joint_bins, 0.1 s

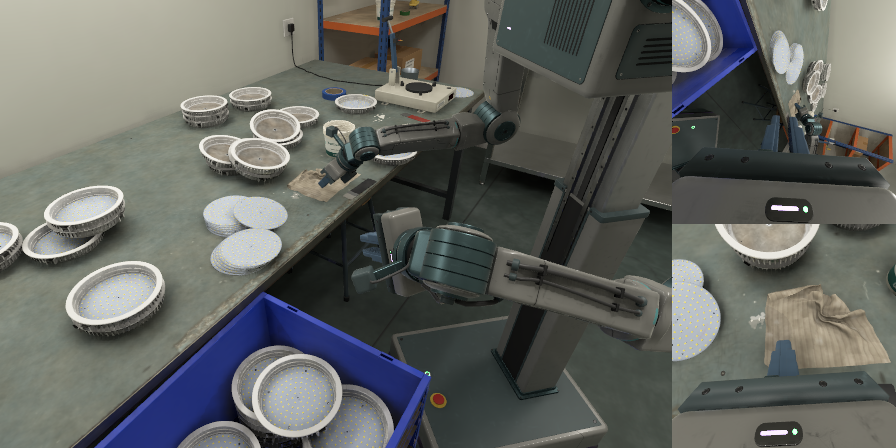R joints -13 7 102 -25 -63 -125, 451 -379 794, 45 -46 -77, -71 -70 0, 0. L joints -3 22 115 75 -80 -151, 462 173 1003, 24 -83 -51, 10 -50 86, 12. Torso joints 880. Camera 607 657 1412, -15 -79 -59, -98 19 -1

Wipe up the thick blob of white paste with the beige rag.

128 127 124 126 131 130 0 128 128 128 128 128 128 29 128
